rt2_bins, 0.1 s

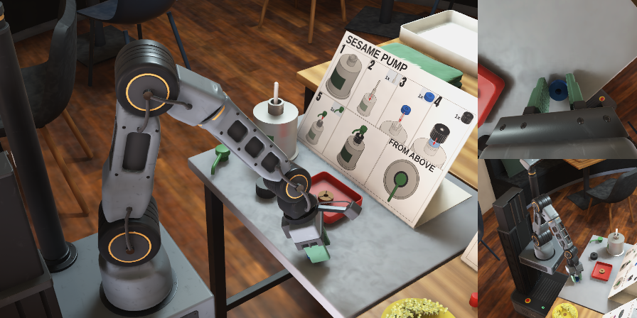R 399 -153 20, 31 -24 -92, -61 -79 0, 31. Base. Camera -174 -798 885, 41 69 -60, 86 -52 -1

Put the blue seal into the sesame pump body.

0 128 128 133 128 128 128 255 128 128 128
